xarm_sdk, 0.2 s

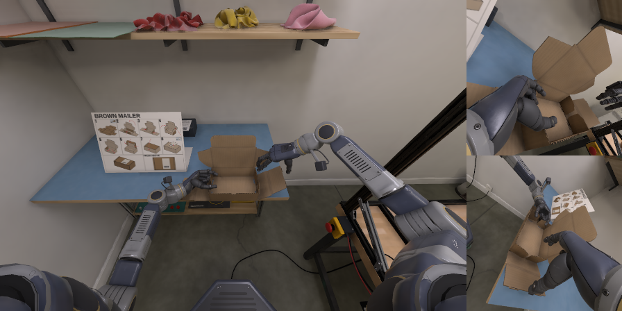R 516 -165 955, 11 7 -99, 13 99 8, 96, tips 15 -12 123, 24 106 124, 6 106 125, -10 41 66, -21 39 60. L 528 83 866, 0 -99 -17, -100 -1 4, 35, tips 18 -12 125, 17 -80 126, 6 -44 72, -10 -41 65, -21 -39 58. Base. Head 0 45. Camera 113 -1 1439, 71 0 -71, 0 -100 0
right.set_servo_cartesian([515.6, -164.6, 955.0, 175.1, 5.7, 172.2])
right.set_gripper_position(850)
right.move_thumb(14.8, -11.7, 122.8)
right.move_index(24.0, 105.6, 124.4)
right.move_middle(6.4, 106.1, 125.1)
right.move_ring(-9.8, 40.7, 66.3)
right.move_little(-21.4, 38.9, 59.7)
left.set_servo_cartesian([527.8, 83.2, 866.2, 165.8, -80.2, -75.5])
left.set_gripper_position(306)
left.move_thumb(18.3, -12.2, 124.7)
left.move_index(16.8, -79.7, 126.1)
left.move_middle(6.2, -43.7, 72.3)
left.move_ring(-9.8, -40.8, 64.5)
left.move_little(-21.4, -39.2, 58.3)
base.move(0.0, 0.0, 0.0)
head.move(-0.1, 45.1)

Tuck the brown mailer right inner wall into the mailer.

right.set_servo_cartesian([515.5, -174.6, 954.3, 174.2, 5.0, 170.6])
right.set_gripper_position(785)
right.move_thumb(14.8, 2.3, 124.8)
right.move_index(24.0, 97.6, 125.4)
right.move_middle(6.4, 97.1, 125.1)
right.move_ring(-9.9, 40.7, 66.4)
right.move_little(-20.7, 39.0, 59.7)
left.set_servo_cartesian([528.6, 83.5, 861.2, 162.5, -80.2, -72.2])
left.set_gripper_position(318)
left.move_thumb(14.9, -12.2, 124.4)
left.move_index(14.9, -81.8, 125.9)
left.move_middle(6.2, -44.0, 71.9)
left.move_ring(-9.8, -40.8, 64.8)
left.move_little(-21.1, -39.2, 58.3)
base.move(-0.2, 0.0, 0.0)
head.move(-0.2, 45.0)
